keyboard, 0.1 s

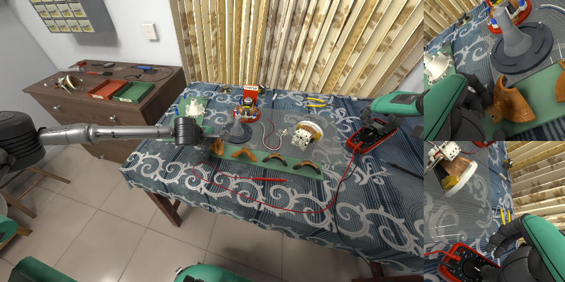R 470 350 358, 38 90 20, -49 2 87, 18, tips 15 30 125, 24 63 126, 6 63 125, -10 40 66, -21 39 60. L -37 466 388, 7 100 0, -20 2 -98, 25, tips 16 -19 106, 16 -75 107, 6 -44 74, -10 -40 66, -22 -39 60. Base. Head 18 36. Camera 472, -5 73 68, 100 6 0

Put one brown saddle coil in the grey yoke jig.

R> x1 L> r1 w1 x1
